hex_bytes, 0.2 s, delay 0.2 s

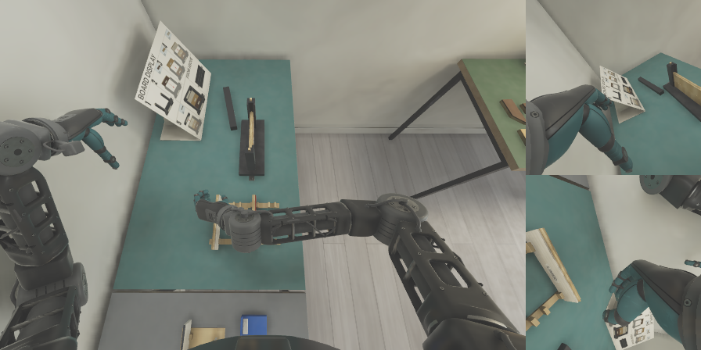R -152 612 161, -6 73 69, -100 1 -9, 35, tips 15 22 124, 21 72 126, 4 72 125, -12 72 122. L -359 420 253, 5 100 6, 10 5 -99, 96, tips 15 12 123, 21 -106 124, 4 -106 125, -13 -107 122. Base. Camera 790, 0 93 37, 100 0 0

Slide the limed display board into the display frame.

9148607EB7F97D280CA35800800800800800800800800800800800800800800800800800800000800800800800800800800800800800800800800800800
